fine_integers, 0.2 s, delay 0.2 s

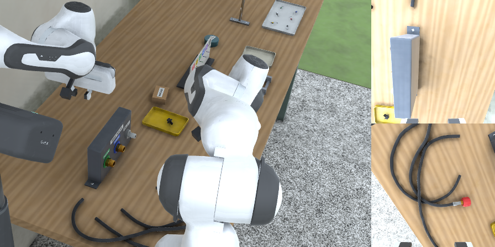R 449 -308 271, -5 24 -97, 61 78 16, 40. L 540 95 278, 0 0 -100, 8 100 0, 28. Camera -731 -356 1320, 76 8 -64, 19 -98 9
44886,-30797,27094,-9596,-28377,-3233,4000,53986,9461,27766,1278,31366,-25,2751

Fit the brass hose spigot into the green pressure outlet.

47925,-28994,20756,-14810,-24924,-5167,4000,45404,6963,24426,2163,31383,-23,2751
